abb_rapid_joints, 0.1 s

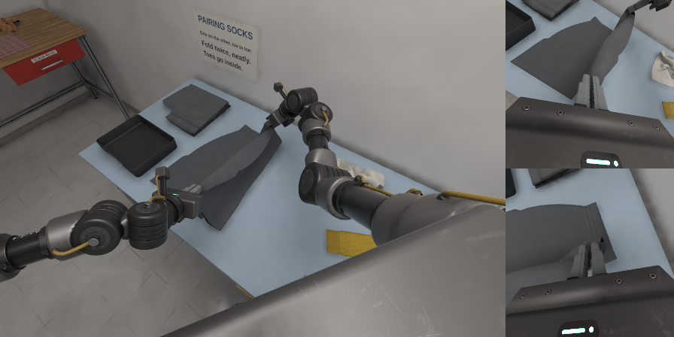R joints 40 2 29 60 -33 -71 -20, 733 -320 966, 52 25 -82, 44 -90 1, 8. L joints 57 28 -93 120 -16 -63 89, 492 11 1028, 64 -46 -62, -56 -83 4, 4. Torso joints 905. Base. Head -20 54. Camera 119 -25 1592, 55 -20 -81, -34 -94 0
T_ROB_R: MoveAbsJ [40.4,1.6,29.1,59.5,-32.8,-71.1,-20.4], vmax, fine, tool0;
T_ROB_R: g_MoveTo 8.3;
T_ROB_L: MoveAbsJ [56.6,28.3,-92.8,119.9,-15.6,-62.8,89.2], vmax, fine, tool0;
T_ROB_L: g_MoveTo 4.0;
Set_torso [905.3];
Set_base [0.0,0.0,0.0];
Set_head [-20.0,53.9];

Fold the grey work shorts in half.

T_ROB_R: MoveAbsJ [38.8,2.0,32.6,63.0,-34.9,-73.0,-19.9], vmax, fine, tool0;
T_ROB_R: g_MoveTo 5.0;
T_ROB_L: MoveAbsJ [57.5,26.2,-93.5,118.6,-16.6,-61.9,89.8], vmax, fine, tool0;
T_ROB_L: g_MoveTo 2.2;
Set_base [1.1,0.0,1.8];
